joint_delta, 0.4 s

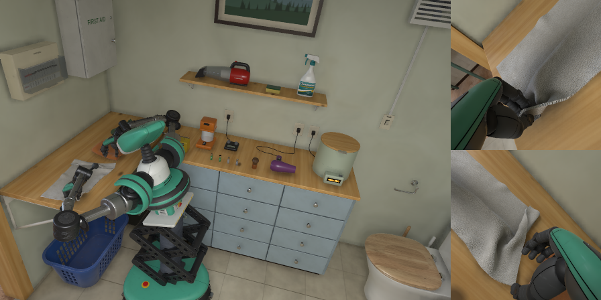R joints 145 69 -108 134 86 -72 52, 452 -164 951, -5 -1 -100, 97 25 -5, 49, tips 15 14 125, 21 79 125, 4 79 125, -13 79 121, -28 81 109. L joints 123 73 -96 142 71 -80 69, 430 177 887, -9 0 -100, -100 4 9, 0, tips 16 -46 123, 22 -58 126, 4 -53 124, -13 -50 122, -27 -52 109. Torso joints 137. Base. Camera -555 1167 2011, 18 -83 -52, -96 -28 10

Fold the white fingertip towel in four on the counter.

R481534440531421570482484t501513499i500493500m500495500r500498500l500497500 L502500502500503498500500t502481491i498515494m501505497 T499 B500500500
